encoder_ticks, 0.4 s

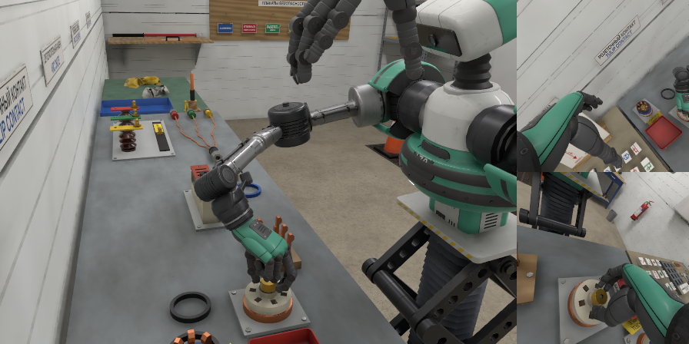R joints 84 11 -86 61 116 -87 -94, 469 43 70, 0 1 -100, -78 62 1, 36, tips 15 22 124, 23 73 125, 6 73 125, -10 40 66, -21 39 59. L joints 114 49 -45 79 77 -115 16, 481 317 526, -1 -1 -100, -98 17 0, 96, tips 15 12 123, 21 -106 124, 4 -106 125, -13 -107 122, -28 -104 102. Torso joints 256. Base. Camera 700 700 591, -28 -88 -39, -96 29 2
3008,2169,1068,2742,3371,1059,983,36,15,22,124,23,73,125,6,73,125,-10,40,66,-21,39,59,3347,2607,1540,2950,2922,741,2226,96,15,12,123,21,-106,124,4,-106,125,-13,-107,122,-28,-104,102,256,0,0,2048

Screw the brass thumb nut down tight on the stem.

3014,2129,1065,2688,3364,1004,908,37,15,21,124,23,73,125,6,72,125,-10,41,66,-21,39,60,3346,2607,1540,2949,2923,742,2225,96,15,12,123,21,-106,124,4,-106,125,-13,-107,122,-28,-104,102,256,0,0,2048
